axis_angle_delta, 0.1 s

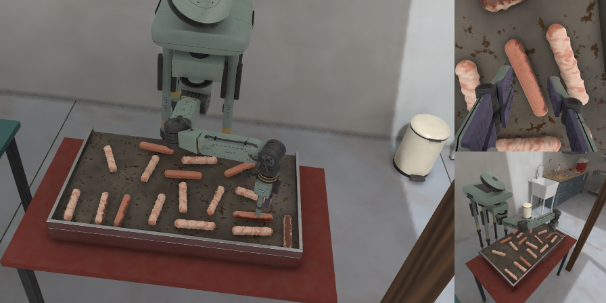R 732 290 78, 0 0 -100, 95 -32 0, 40. Base. Camera 1789 153 1284, -74 0 -68, -8 99 9

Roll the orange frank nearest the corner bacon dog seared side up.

position: -0.5 -1.4 -0.3; rotation: -0.02 0.02 1.00 9.8
base: 0.0 0.0 0.0
